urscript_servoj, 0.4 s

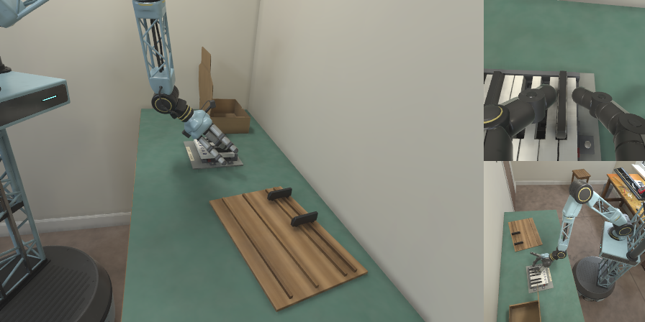R joints -18 50 21 123 19 -44 66, 661 410 79, 67 36 -65, 48 -88 0, 17, tips 0 -21 175, 30 123 158, 0 19 178, -30 124 158. Torso joints 580. Base. Camera 879 -593 555, -12 87 -47, 98 18 10
servoj([-0.3220, 0.8753, 0.3658, 2.1426, 0.3303, -0.7678, 1.1530])
rq_move(226)
set_thumb([0.000, -0.021, 0.175])
set_index([0.030, 0.123, 0.158])
set_middle([0.000, 0.019, 0.178])
set_ring([-0.030, 0.124, 0.158])
set_torso([0.580])
set_base([0.000, 0.000, 0.0000])

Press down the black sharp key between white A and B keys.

servoj([-0.3187, 0.8762, 0.3671, 2.1432, 0.3232, -0.7686, 1.1548])
rq_move(237)
set_thumb([0.000, -0.016, 0.176])
set_index([0.030, 0.125, 0.157])
set_middle([0.000, 0.014, 0.178])
set_ring([-0.030, 0.125, 0.157])
set_base([0.000, 0.000, 0.0002])
